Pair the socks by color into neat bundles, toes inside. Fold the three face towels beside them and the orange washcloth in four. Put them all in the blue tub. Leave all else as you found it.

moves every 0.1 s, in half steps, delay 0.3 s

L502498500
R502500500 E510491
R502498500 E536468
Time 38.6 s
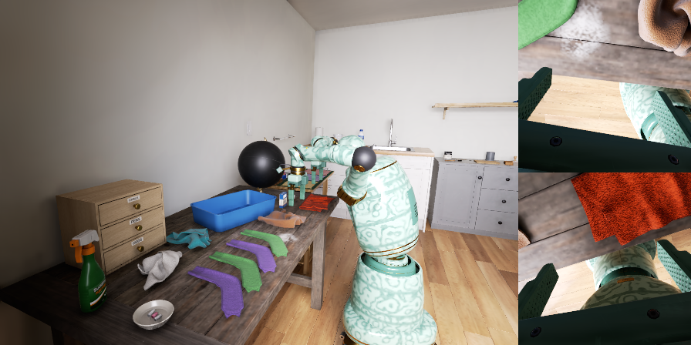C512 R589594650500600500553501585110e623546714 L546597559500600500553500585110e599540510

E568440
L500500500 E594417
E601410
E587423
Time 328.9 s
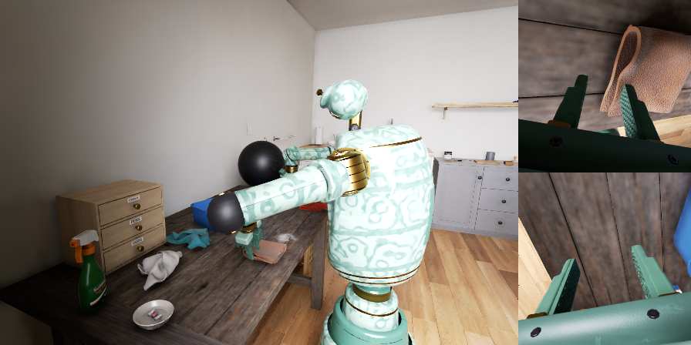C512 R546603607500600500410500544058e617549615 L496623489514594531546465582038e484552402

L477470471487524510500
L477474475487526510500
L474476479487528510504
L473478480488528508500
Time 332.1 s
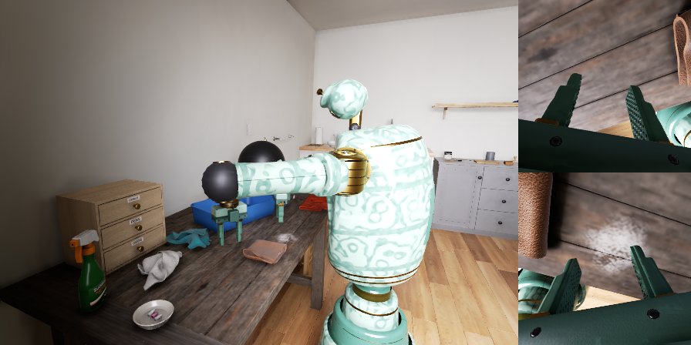C512 R525613545499600495499505600055e571560603 L478607475500600500588500547051e482537405

R482508444494534501500
R480508445495532503500
R482508444495532503500
R485506450494530501500e475518472
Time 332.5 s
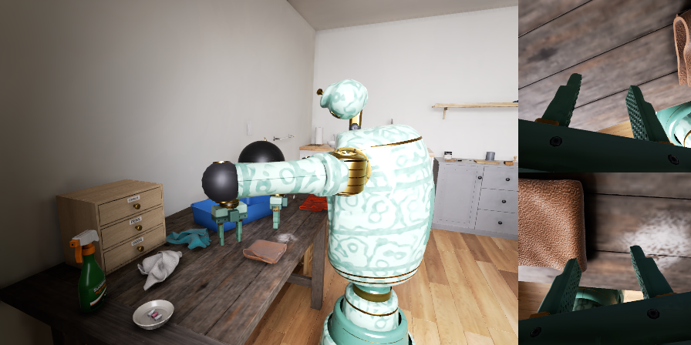C512 R520615533497600491525510596055e563562597 L478607475500600500588500547051e482537405

R491502471494520501500
R498500490 L500498500
hold
hold
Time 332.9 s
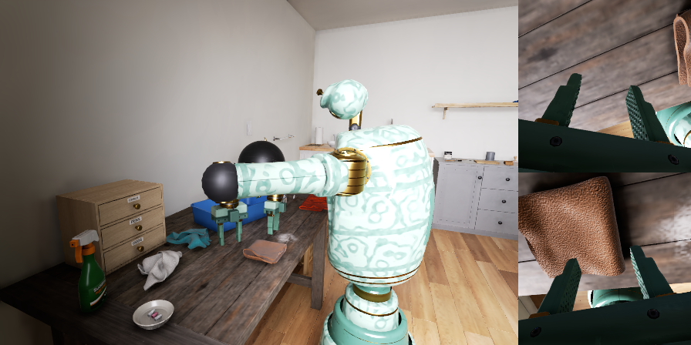C512 R517617523494599487544514589055e558565591 L478607475500600500588500547051e482537405

R493526503499498503500
R487552504495500503500
R488556503495500503500
R490546502495500504500
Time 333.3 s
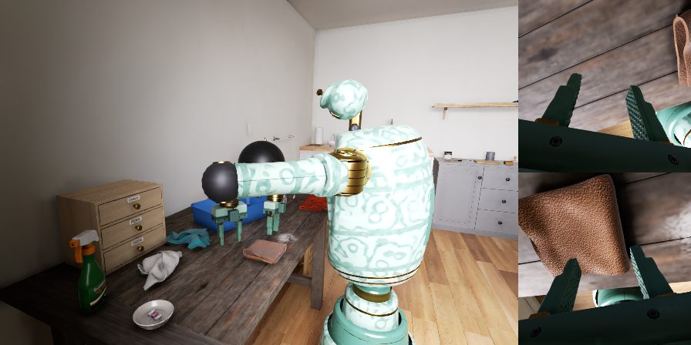C512 R516619523493599487544515589055e559567591 L478607475500600500588500547051e482537405

R496538500
R500532500498500501500
R502526499
R500518500
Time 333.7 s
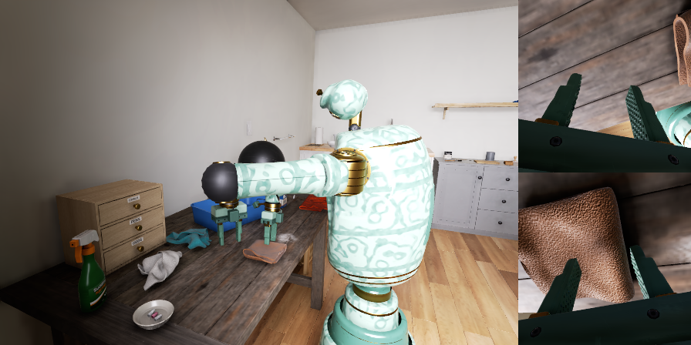C512 R514629523492598483544519588055e562574589 L478607475500600500588500547051e482537405

R500510500
hold
hold
R501502502500500500496
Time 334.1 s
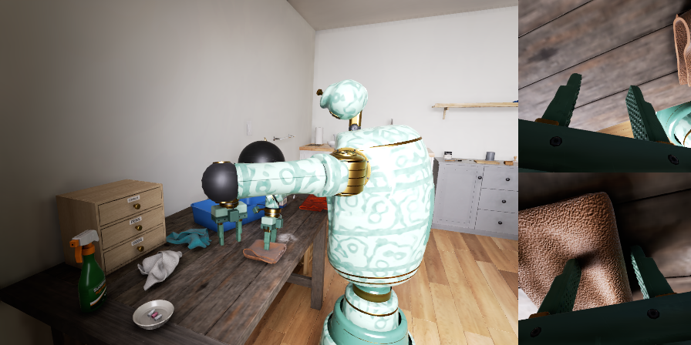C512 R514634523492598483543519588055e564577589 L478607475500600500588500547051e482537405

hold
R503502501502500499496
hold
R503502501502500499496
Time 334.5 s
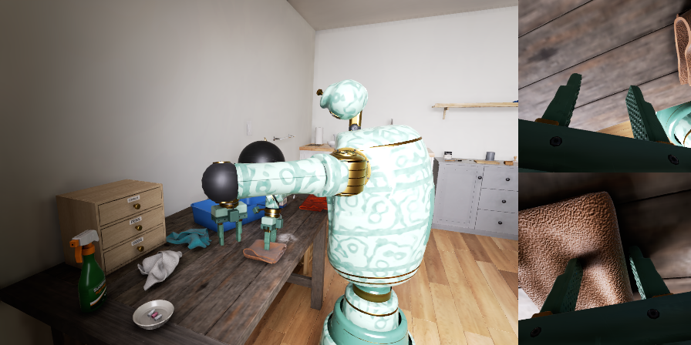C512 R514634523491598482543520588052e564577589 L478607475500600500588500547051e482537405

hold
R501502502502500499496
hold
R501502502502500499497
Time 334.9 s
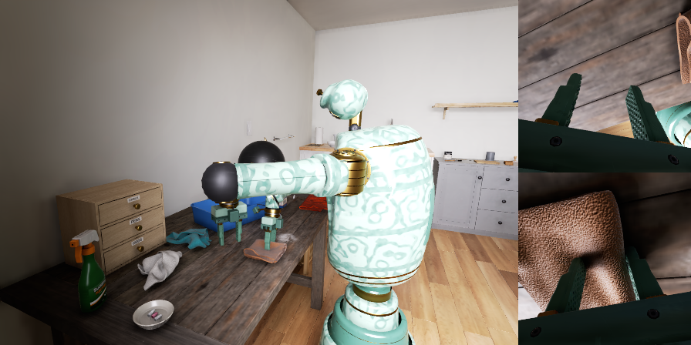C512 R514633523491598482543520588044e564577589 L478607475500600500588500547051e482537405

hold
hold
hold
R503504501500500500496
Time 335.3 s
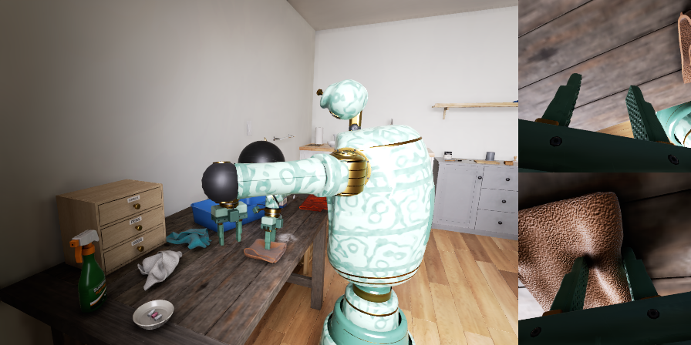C512 R514633523491598483543519588038e564577589 L478607475500600500588500547051e482537405

hold
R501504502502502499496
hold
R502504504502500499500
hold
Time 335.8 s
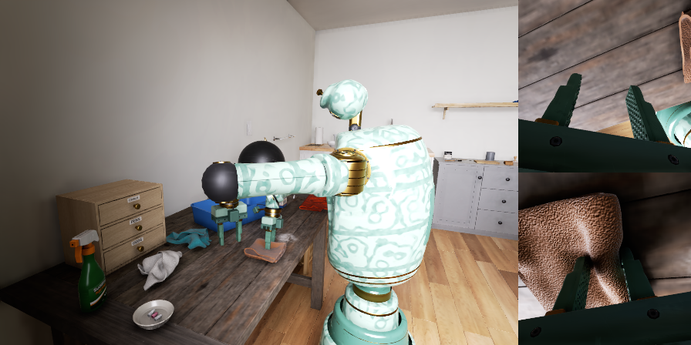C512 R514633523491598482543520588031e564577589 L478607475500600500588500547051e482537405

R503504501502500499496
hold
R501504502502500499496
hold
